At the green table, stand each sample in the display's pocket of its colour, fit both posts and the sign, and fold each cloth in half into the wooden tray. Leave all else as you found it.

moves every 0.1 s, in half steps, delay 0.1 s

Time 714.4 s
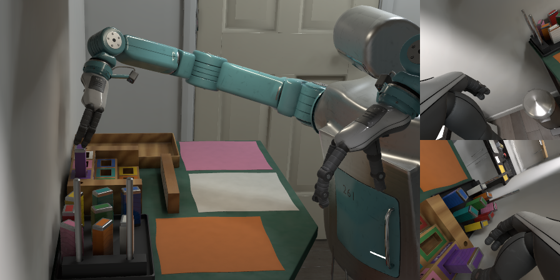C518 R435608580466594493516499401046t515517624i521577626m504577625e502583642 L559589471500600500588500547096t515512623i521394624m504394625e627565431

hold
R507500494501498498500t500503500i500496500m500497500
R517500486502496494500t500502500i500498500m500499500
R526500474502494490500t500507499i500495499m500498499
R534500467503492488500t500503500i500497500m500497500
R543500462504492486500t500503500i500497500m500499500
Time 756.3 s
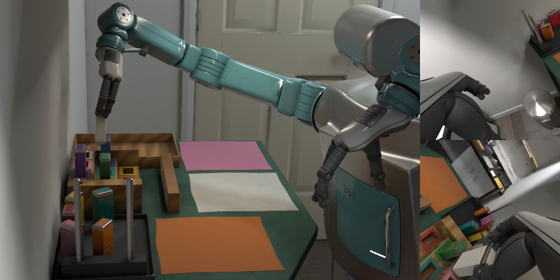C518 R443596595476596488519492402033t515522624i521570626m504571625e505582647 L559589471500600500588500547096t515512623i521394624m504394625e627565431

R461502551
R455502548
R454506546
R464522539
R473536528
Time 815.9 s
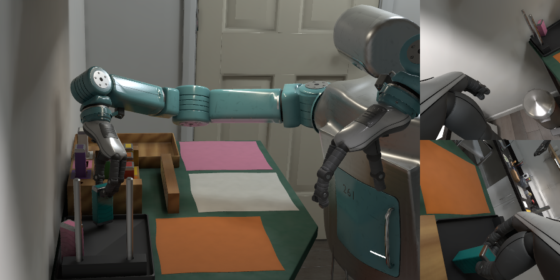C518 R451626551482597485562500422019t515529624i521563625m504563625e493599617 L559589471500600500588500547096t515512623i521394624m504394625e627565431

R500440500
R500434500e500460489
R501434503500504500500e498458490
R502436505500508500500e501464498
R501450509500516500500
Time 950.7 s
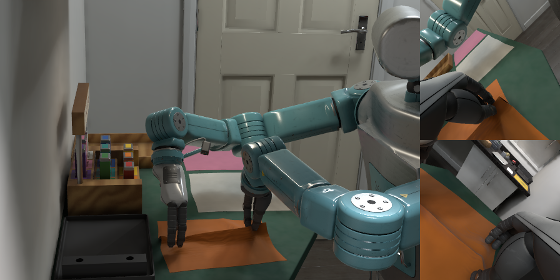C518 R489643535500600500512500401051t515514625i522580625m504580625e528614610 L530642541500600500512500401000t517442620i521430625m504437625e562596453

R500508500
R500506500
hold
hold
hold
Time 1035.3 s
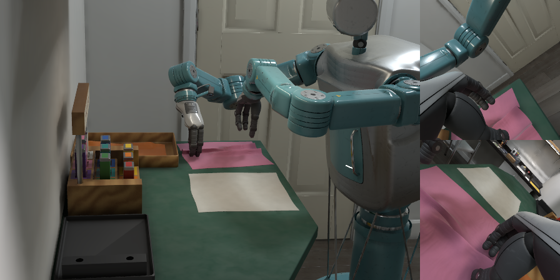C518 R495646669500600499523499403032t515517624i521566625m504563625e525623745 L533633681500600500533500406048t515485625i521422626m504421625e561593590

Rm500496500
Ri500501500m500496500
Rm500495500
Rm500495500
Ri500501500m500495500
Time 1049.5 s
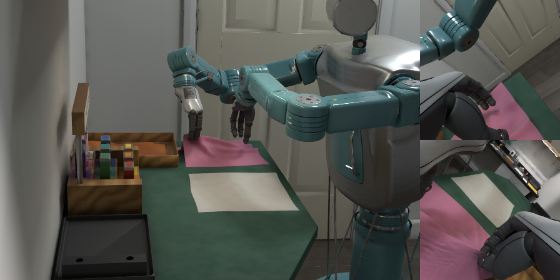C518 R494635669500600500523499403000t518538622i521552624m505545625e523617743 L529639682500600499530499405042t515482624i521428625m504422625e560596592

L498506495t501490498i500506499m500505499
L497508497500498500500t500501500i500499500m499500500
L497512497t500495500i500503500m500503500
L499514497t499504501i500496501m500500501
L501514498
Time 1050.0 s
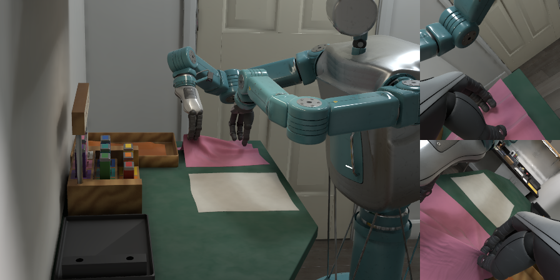C518 R494635669500600500523499403000t518538622i521552624m505545625e523617743 L529641681501600499531499405033t515477624i521430625m504427625e560598591

L501514498
L500512500t500502500
L500510500i500499500
L500508500
L500506500
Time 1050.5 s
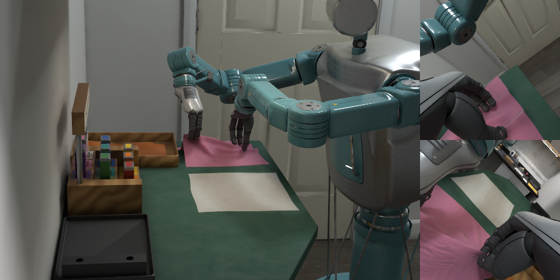C518 R494635669500600500523499403000t518538622i521552624m505545625e523617743 L529644681501600499531499405038t515480624i521427625m504427625e561600591

hold
hold
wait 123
L500504500
L500506500
L500506500
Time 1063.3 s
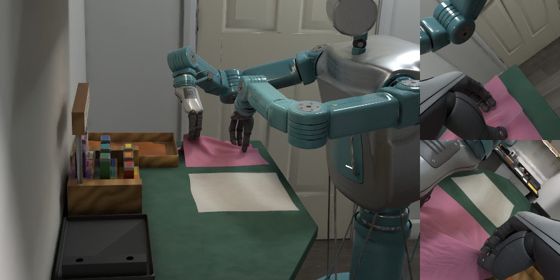C518 R494635669500600500523499403000t518538622i521552624m505545625e523617743 L529645681501600499531499405038t515480624i521427625m504427625e561600591

L500504500
L500506500
L500506500
hold
hold
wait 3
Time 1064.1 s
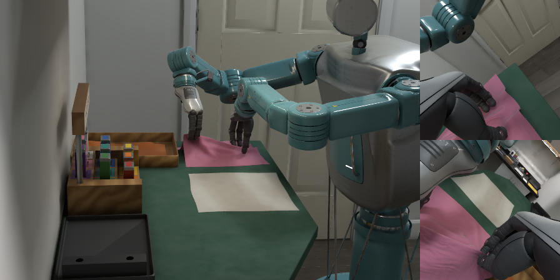C518 R494635669500600500523499403000t518538622i521552624m505545625e523617743 L529646681501600500531500405038t515480624i521427625m504427625e561601591

hold
Lm500499500
Lt500498500i500502500m500502500
Lt500496500i500505500m500505500
L500506500
L501506498t500496500i500505500m500505500
Lt500497500i500506500m500505500
Lt500497500i500502500m500505500
Lt500497500m500505500
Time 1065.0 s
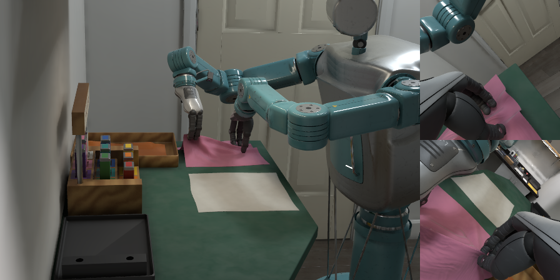C518 R494635669500600500523499403000t518538622i521552624m505545625e523617743 L529646681500600500531500405029t515475624i521429626m504433625e561601591

Lt500497500m500505500
Lt500496500m500505500
Lm500505500
Lt500496500m500505500
Lm500505500
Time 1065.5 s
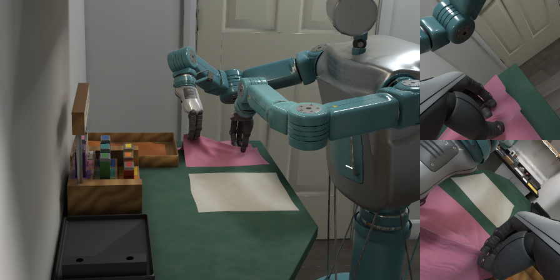C518 R494635669500600500523499403000t518538622i521552624m505545625e523617743 L529646681500600500531500405020t515470624i521429626m504441625e561601591

Lt500497500m500505500
Lt500496500m500506499
Lm500501499
Lt500496500
Lt500496500
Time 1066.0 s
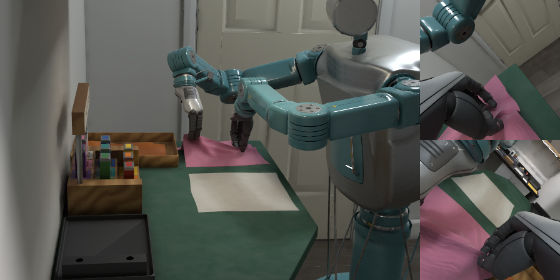C518 R494635669500600500523499403000t518538622i521552624m505545625e523617743 L529646681500600500531500405013t515466624i521430626m504446626e561601591

Lt500496500
Lt500495500
Lt500495500
Lt500495499
Lt500493499
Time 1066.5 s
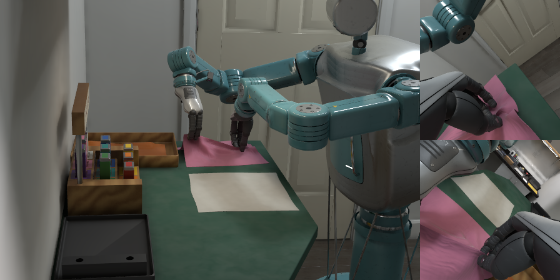C518 R494635669500600500523499403000t518538622i521552624m505545625e523617743 L529646681501600500531500405010t515462625i521429626m504445625e561601591

Lt500493499
hold
Lt500496500
Lm500501500
Lt500497498i500505499m500502499
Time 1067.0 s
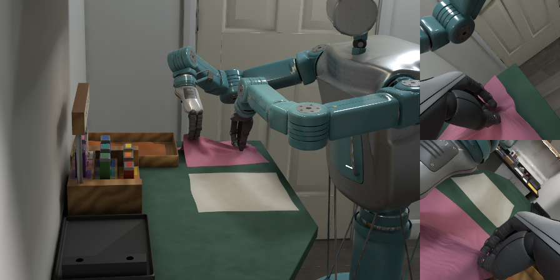C518 R494635669500600500523499403000t518538622i521552624m505545625e523617743 L529646681501600500531500405005t515456625i521430626m504443625e561601591

Lt501489495i500510498m500505498
Lt502480492i499516496m501509497
L500504500t502480492i499513496m501509497
hold
L500506500
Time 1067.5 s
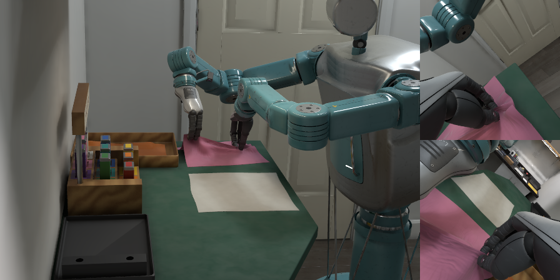C518 R494635669500600500523499403000t518538622i521552624m505545625e523617743 L529646681500600500531500405000t516452624i521439624m504444625e561601591

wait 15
L501504498
hold
hold
hold
hold
L500500500
L500496500
L502492501
L502488501i500508498
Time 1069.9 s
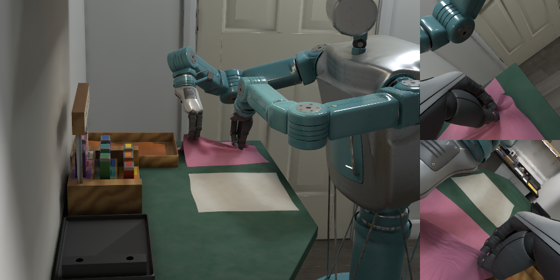C518 R494635669500600500523499403000t518538622i521552624m505545625e523617743 L529645681501600499531499405000t516452624i520439624m505445626e561601591

L500484500
L500482500
L500482500
L500482500
L500482500
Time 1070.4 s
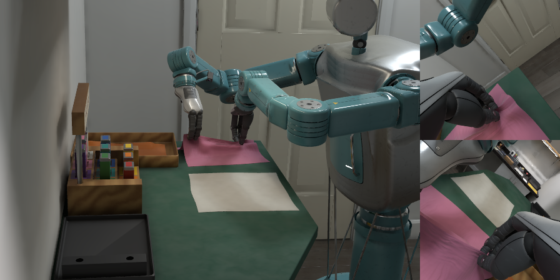C518 R494635669500600500523499403000t518538622i521552624m505545625e523617743 L529641681501600499531499405000t516452624i521439624m505445626e561599591

L500482500
L500484500
L500486500
L500488500
hold
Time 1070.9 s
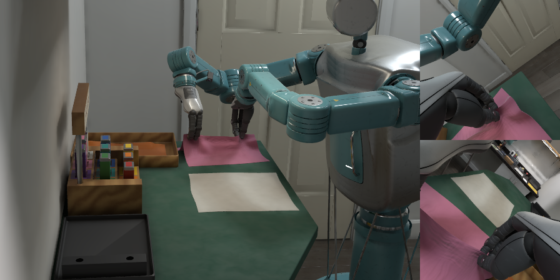C518 R494635669500600500523499403000t518538622i521552624m505545625e523617743 L529637681501600499531499405000t516452624i521439624m505445626e560597591

hold
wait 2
R500498500 L500498500
R500496500 L500496500
R500492500 L500492500
R500488500 L500488500
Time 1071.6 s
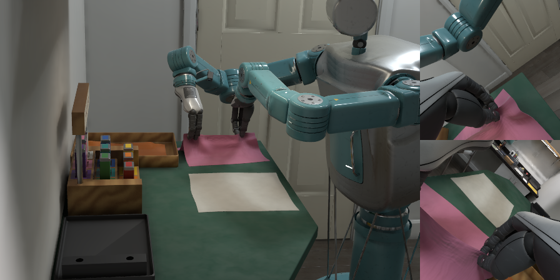C518 R494635669500600500523499403000t518538622i521552624m505545625e522617743 L529636681501600499531499405000t516452624i521439624m505445626e560596591

R500484500 L498484499
R500482500 L498480499
R498480499 L501478498
R498476499500502500500 L501476498
R498474499 L499472497
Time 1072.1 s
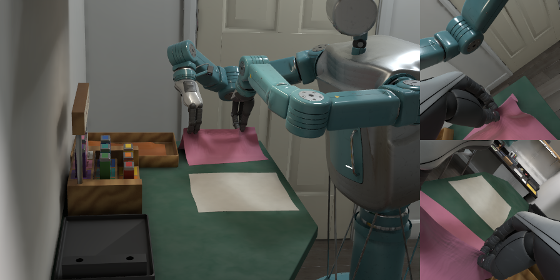C518 R494630668500600500523499403000t518538622i521552624m505545625e522615742 L529631680501600499531499405000t516452624i521439624m505445626e560594591

R498472499 L499470497500502500500
R497470501 L500470496
R497470501500502500500 L500470496500502500500e503478499
R498468499 L498468495500502500500
R496468498499502502500 L498466495
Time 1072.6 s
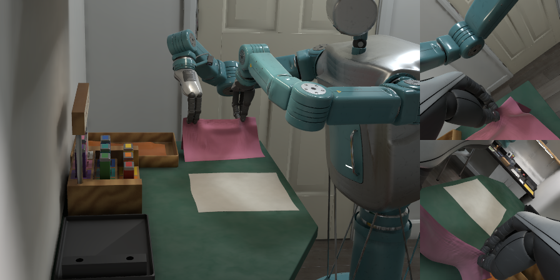C518 R493622668500600500521499402000t518538622i521552624m505545625e521610741 L529623679501600499530499405000t516452624i521439624m505445626e560589591

R496468498 L499466493500502500500
R496468498500502500500 L499466493500504500500
R496468498500504500500 L499466493
R494468498 L499468493500502500500
R494470499502502501500 L499470493500504500500
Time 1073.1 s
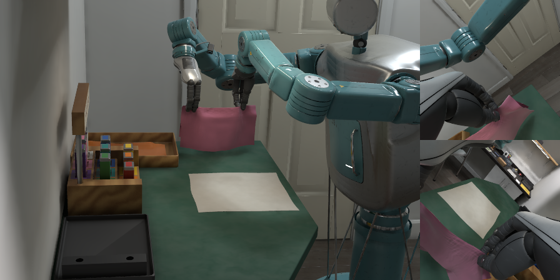C518 R492614668500600499519499402000t518538622i521552624m505545625e520605739 L528613678501600499528499404000t516452624i521439624m505445626e561585591

R496470498502502501500 L499472493
R496474498500504500500 L499472493502504501500
R496476498 L499474493
R496478498500502500500 L499478493500502500500
R496480498 L499480493
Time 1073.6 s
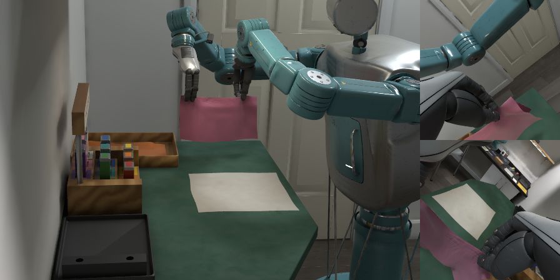C518 R491606668500600500517500401000t518538622i521552624m505545625e519600737 L528606676500600500525500403000t516452624i521439624m505445626e561582591

R496484500500502500500 L498482495499502502500
R496486500 L498486495500502500500
R498490499 L499490497
R500494500
R500498500 L500498500
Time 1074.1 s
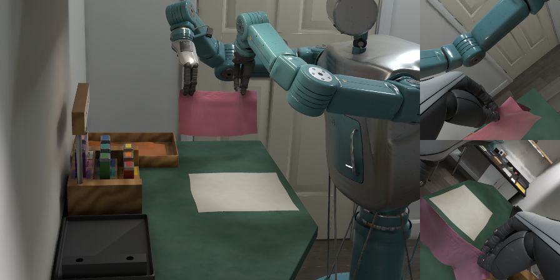C518 R490603667500600500516500401000t518538622i521552624m505545625e519596735 L528602674500600500524500403000t516452624i521439624m505445626e561580591

hold
hold
hold
hold
hold
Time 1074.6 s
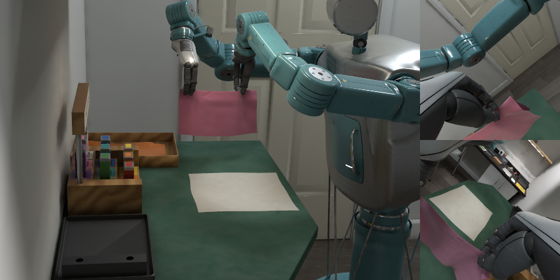C518 R490603668500600500516500401000t518538622i521552624m505545625e519596735 L528602674500600500523500403000t516452624i521439624m505445626e561580592

hold
hold
hold
hold
hold
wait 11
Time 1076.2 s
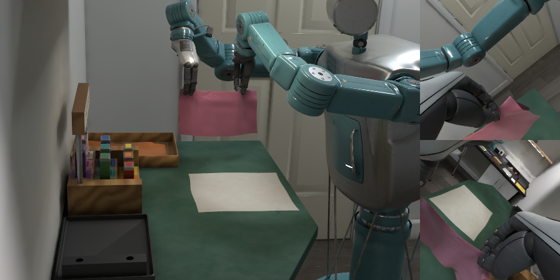C518 R490603668500600500516500401000t518538622i521552624m505545625e519596735 L528602674500600500523500403000t516452624i521439624m505445626e561580592

hold
hold
hold
hold
hold
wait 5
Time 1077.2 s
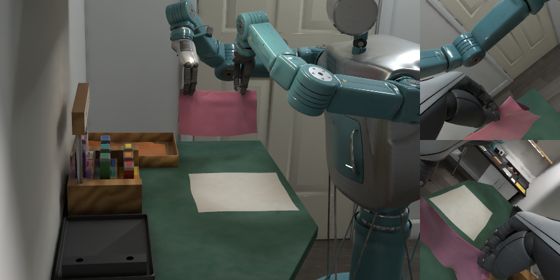C518 R490603668500600500516500401000t518538622i521552624m505545625e519596735 L528602674500600500523500403000t516452624i521439624m505445626e561580592

hold
hold
hold
hold
hold
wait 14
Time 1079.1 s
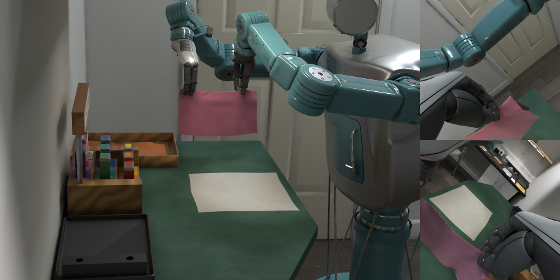C518 R490603668500600500516500401000t518538622i521552624m505545624e519596735 L528602674500600500523500403000t516452624i521439624m505445626e561580592

hold
hold
hold
hold
hold
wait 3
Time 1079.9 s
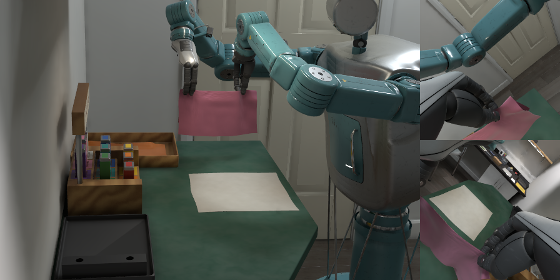C518 R490603668500600500516500401000t518538622i521552624m505545624e519596735 L528602674500600500523500403000t516452624i521439624m505445626e561580592

hold
hold
hold
hold
hold
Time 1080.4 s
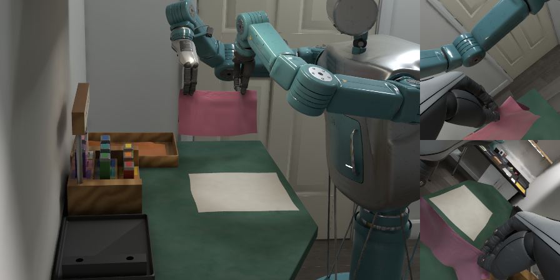C518 R490603668500600500516500401000t518538622i521552624m505545624e519596735 L528602674500600500523500403000t516452624i521439624m505445626e561580592

hold
hold
hold
hold
hold
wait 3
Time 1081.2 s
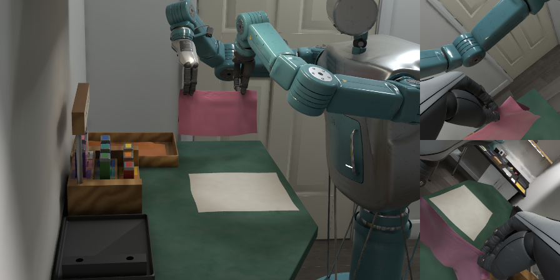C518 R490603668500600500516500401000t518538622i521552624m505545624e519596735 L528602674500600500523500403000t516452624i521439624m505445626e561580592

hold
hold
hold
hold
hold
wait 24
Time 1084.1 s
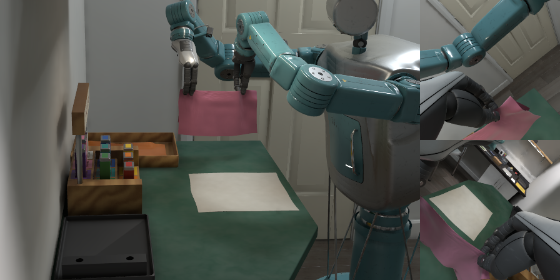C518 R490603668500600500516500401000t518538622i521552624m505545624e519596735 L528602674500600500523500403000t516452624i521439624m505445626e561580592

B504500500
B515500500
B530499500
B543499500
B552499500
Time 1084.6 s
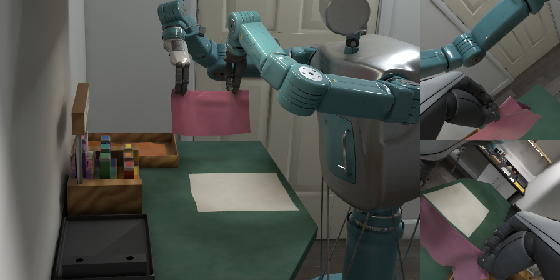C518 R482602665500600500516500401000t518538622i521552624m505545624e513596734 L519602672500600500524500403000t516452624i521439624m505445626e555580590

B556499499
B555499499
B549499500
B538499500
B523499500
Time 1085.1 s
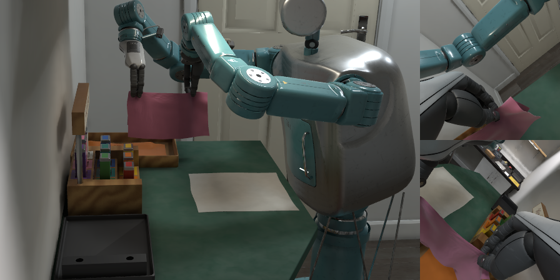C518 R453603657500600500516500401000t518538622i521552624m505545624e485596726 L491602664501600500523500403000t516452624i521439624m505445626e527580582

B508500500
hold
hold
hold
hold
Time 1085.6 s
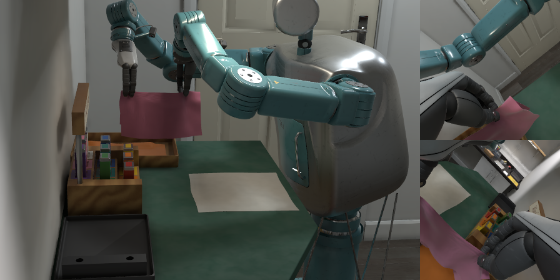C518 R451602657500600500516500401000t518538622i521552624m505545624e479596724 L488602664500600500523500403000t516452624i521439624m505445626e522580581

hold
hold
hold
hold
hold
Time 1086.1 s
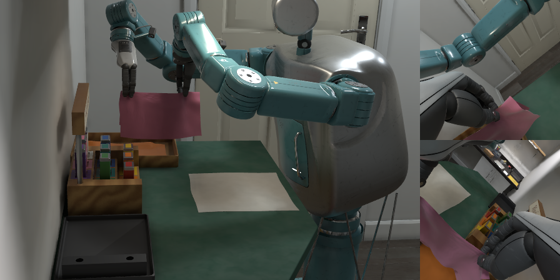C518 R450603657500600500516500401000t518538622i521552624m505545624e479596724 L488602663500600500523500403000t516452624i521439624m505445626e522580581

hold
hold
hold
hold
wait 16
R491500496497504501500 L492500494
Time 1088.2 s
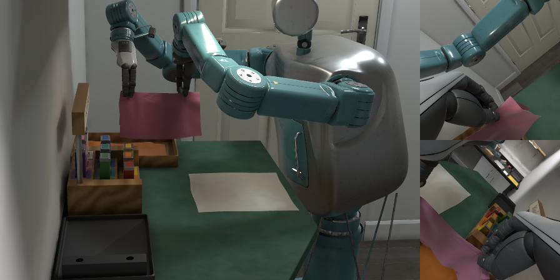C518 R450603657500600500516500401000t518538622i521552624m505545624e479596724 L488602663500600500523500403000t516452624i521439624m505445626e521580581

R482500492494506499500 L483500488498500499500
R475500487492508499500 L476500485496500498500
R471498486491510501500 L471498486496500500500
R470498485489512500500 L470498483496500500500
R469498487489512500500 L469498480496500498500
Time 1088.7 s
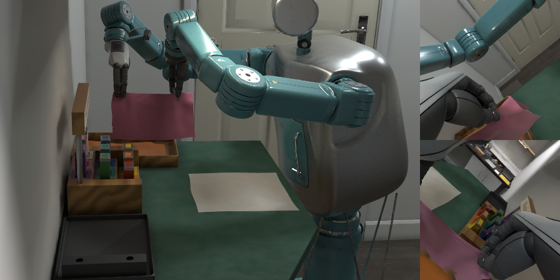C518 R445602654500600494509494401000t518538622i521552624m505545624e479596723 L482602660501600497523497403000t516452624i521439624m505445626e521580582

R467500486488512502500 L467500479496500498500
R466498483488514502500 L467500481496500500500
R466498483489514500500 L467498479496500500500
R464498482489514500500 L466498479496500500500
R464502482487514501500 L464500478494500499500
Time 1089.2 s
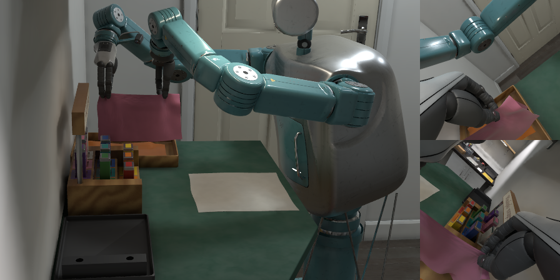C518 R436602649499599484497484401000t518538622i521552624m505545624e479595720 L474602654502600494523494403000t516452624i521439624m505445626e520580585

R465506481487514501500 L464506478494502499500
R471514481491512501500 L471514477
R478524480493508501500 L477524477497500501500
R488534482 L487534479e500510489
R496540485497502501500 L496540485
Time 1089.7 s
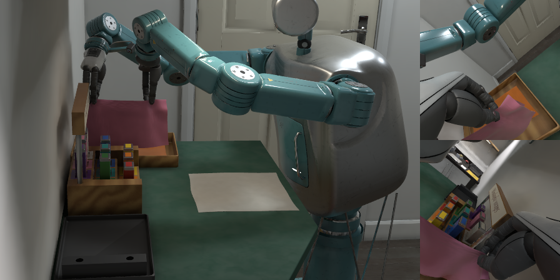C518 R428606644497597475487475404000t518538622i521552624m505545624e480597717 L466605648502600490522490403000t516452624i521439624m505445626e519580588

R499538491 L501538492
R500534500 L501534498
R499530508 L499530508
R499526513 L499526513
R498522519 L498522519
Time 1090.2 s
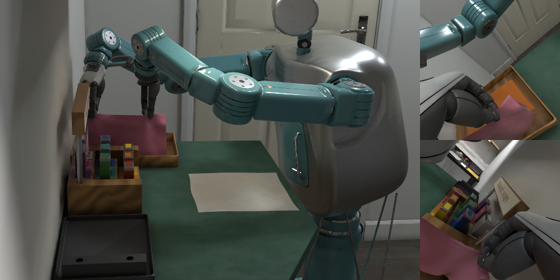C518 R428615643496597474487474404000t518538622i521552624m505545624e480603718 L466615648502599490523490403000t516452624i521439624m505445626e519585585

R497518523 L497520523
R496518524501500498500 L495518526
R494520528503500499500 L496520529
R495524531504500500500 L495524531
R495528531504500500500 L495526531
